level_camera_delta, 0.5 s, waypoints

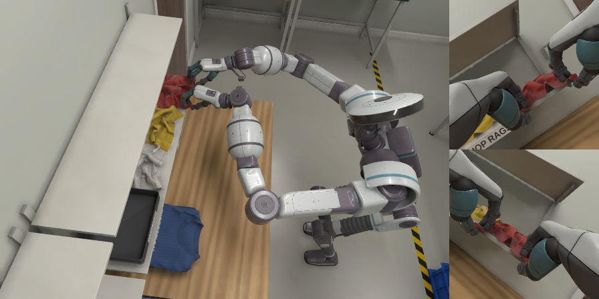R -64 1108 1187, -58 81 -6, -81 -59 -9, 19, tips 22 40 153, 30 78 155, 6 80 155. L -79 1106 1037, -56 82 14, 79 58 -19, 15, tips 22 -40 153, 29 -74 155, 6 -78 154. Base. Camera 2194, 5 81 58, 100 -7 0

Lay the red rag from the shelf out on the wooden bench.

R498495499500500500489t500507500i500500500m500490500 L499496501500500499487t499490500i500509500m500499500 B500500500
